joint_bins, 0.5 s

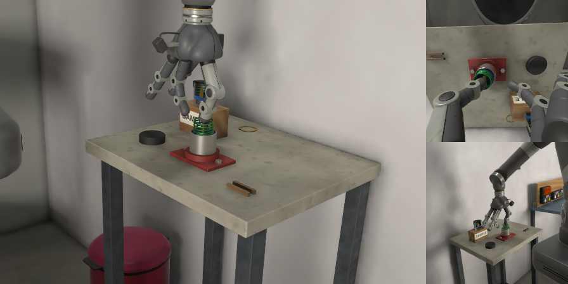R joints 43 26 53 115 -43 62 -87, 529 15 901, 0 -1 -100, -9 100 -1, 45, tips 0 -35 175, 30 122 160, 0 33 178, -30 123 158. Torso joints 667. Base. Camera -19 -857 1187, 54 78 -33, 83 -55 4

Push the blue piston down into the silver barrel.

124 133 123 130 124 121 135 78 128 127 128 128 129 127 128 128 128 128 128 128 128 128 128 128
